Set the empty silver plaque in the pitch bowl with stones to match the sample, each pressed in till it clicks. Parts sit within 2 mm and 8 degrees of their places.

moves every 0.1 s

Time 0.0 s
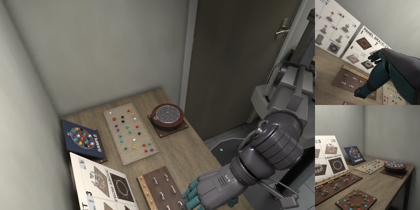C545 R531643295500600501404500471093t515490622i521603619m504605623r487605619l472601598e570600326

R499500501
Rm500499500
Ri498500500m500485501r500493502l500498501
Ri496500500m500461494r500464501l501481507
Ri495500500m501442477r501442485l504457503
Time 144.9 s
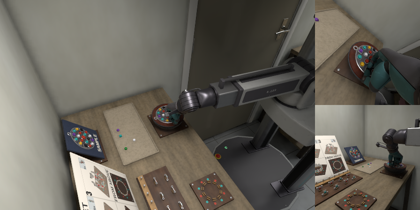C545 R517698418502600494465507594000t518537603i519558602m507533575r492529568l483531561e552646404

R499497500
R499496500
Rt500503498i501496498
hold
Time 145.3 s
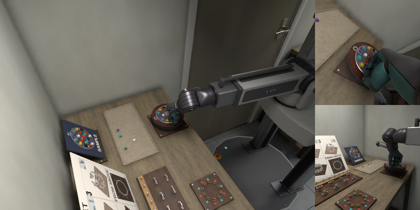C545 R517697418503600493465507594000t518537603i519557604m507533575r492529568l483531561e552645405

Ri501495497
hold
R499499500t500502500
R499498500
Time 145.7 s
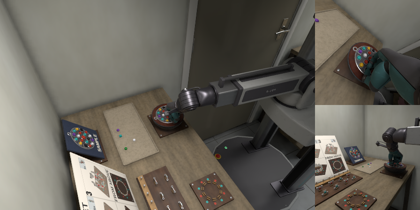C545 R517696418503600493465507594000t518540603i520553602m507533575r492529568l483531561e552644404

R500498500t500502500
R500498501i500498500
Rt500502499
Ri500498499
Rt500502499i500498499
R499500500
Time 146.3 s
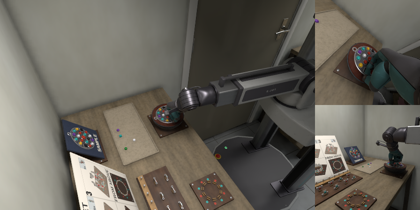C545 R517696418503600493465507594000t518541603i520552602m507533575r492529568l483531561e552644405

Rt500501500m500500501r500500499l500500502
Rt500502500m500501502r500501500
hold
Rt500499500i500501500m500501503r499500502l501500502
R499499500t500495501i499506502m500502507r499500505l500501505
R499496500t500493501i499509502m500502506r499500506
R498493500t500494502i499508502m500502505r500500505
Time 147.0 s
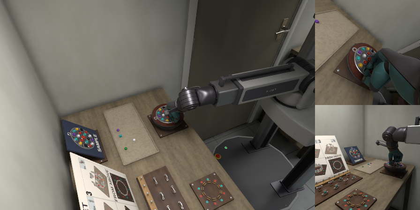C545 R517695418503600493465507594000t518538604i519556603m507535581r491530573l482531564e552643404

R491492497t500496500m500501503r500501503l500501502
R481492493r500501502l500501502
R470495488501500500500m500500502l500501504
R462499485m500500502r500501501
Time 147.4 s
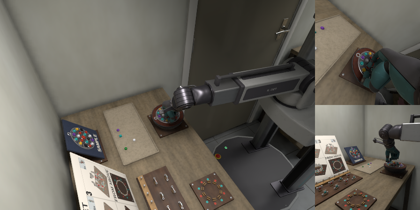C545 R510692415503600494465507594001t518533604i519562605m507536585r491531577l482532568e545640401

R456503483502499501500
R453507481
R453510481502499501500
R454513481
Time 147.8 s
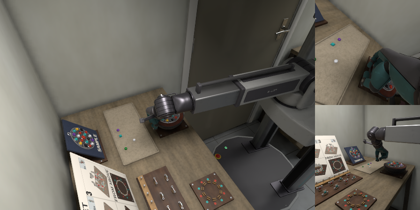C545 R491694407503600497464504593001t518533604i519562605m507536587r491532579l482532570e526643393

R457518482501500502500
R462522485502500502500
R471524489502499502500
R481524492
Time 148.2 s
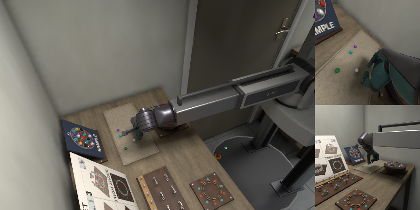C545 R475703400501600500464501593001t518533604i519562605m507536587r491532579l482532570e511651385

R491519496501499501500
R496513499
R499507500
hold
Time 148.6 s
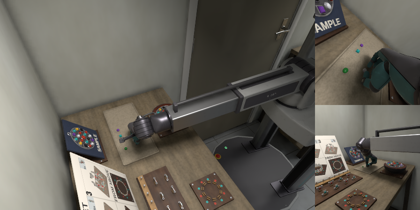C545 R472709399500600501463499593001t518533604i519562605m507536587r491532579l482532570e509657383

hold
R500500501
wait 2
R498505500t500503500i500497499
R496509499t500505500i500495499
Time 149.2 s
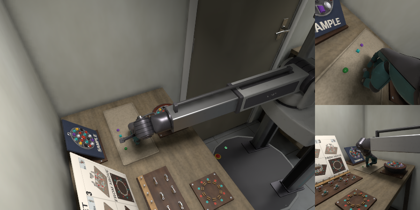C545 R472710399500600501463499593001t518533604i519562604m507536587r491532579l482532570e509658383

R497507499
R499503500t500503500i501496499
Rt500499500i500499500
Rt500500498i500497498m500500498r500499497l500500499
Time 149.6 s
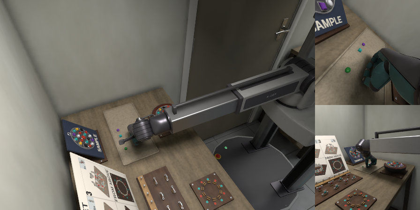C545 R471712399500600501463499593000t518536604i519558604m507536587r491531578l482532570e508659383

Rt500501498i500497498m500498496r500499496l501499496
Rt501503498i501497498m500498496r500499496
Rm500498496r500499496l501499496
Rt500503499m500498496r500499496l501499496
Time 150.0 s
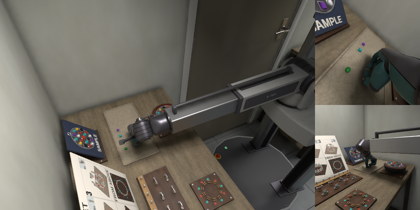C545 R471712398500600501463499593000t518536604i519558603m507534582r492530574l483531565e508659383

Rm500499496r500499496l501500497
R499498501m500499496r500499496l501500498
R500493501
R503488502t500503498i500497499m500500497r500500496l500500499
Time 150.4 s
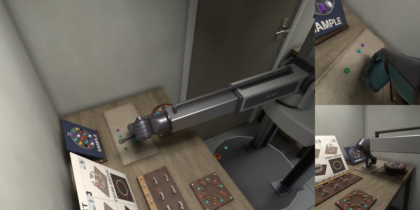C545 R472710399500600501463500593000t518536604i520557603m507533577r492529571l483531562e508658383

R510481506
R517475510499500500500
R529473516
R538474522499500499500
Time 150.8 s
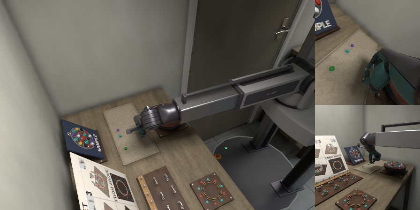C545 R481700404500600499463500593000t518537604i519558604m507533576r492529569l483531561e516650387

R544477525499501499500
R546482526499501499500
R548487526499500499500
R549490527499500499500
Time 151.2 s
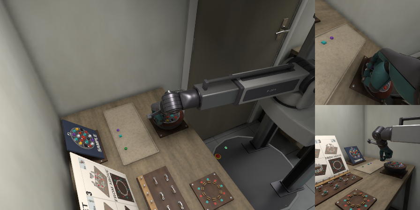C545 R501692415500600497463503593000t518537604i519558604m507533576r492529569l483531561e535642398

R548494527499500499500
R546498527
R540504523499500499500
R532509518
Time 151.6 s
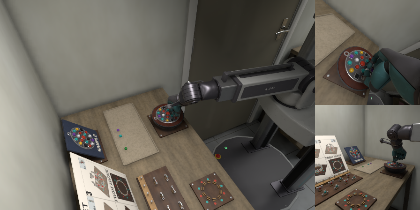C545 R518692424501600496463504593000t518537604i519558604m507533576r492529569l483531561e555641409

R520511511
R509511505
R502507502
R500503501500500499500
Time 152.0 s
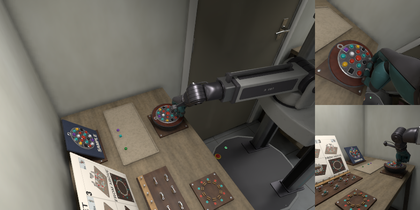C545 R524696428501600496463504593000t518537604i519558604m507533576r492529569l483531561e561644412

hold
R499500500
hold
R499502500
R498504499
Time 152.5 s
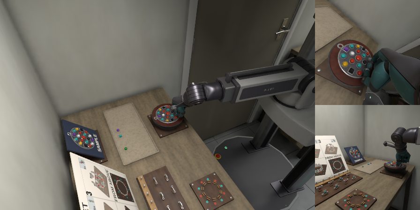C545 R524696428502600496463505593000t518537604i519558604m507533576r492529569l483531561e561644412

R498506499
R499507500
R499509500
R499512500
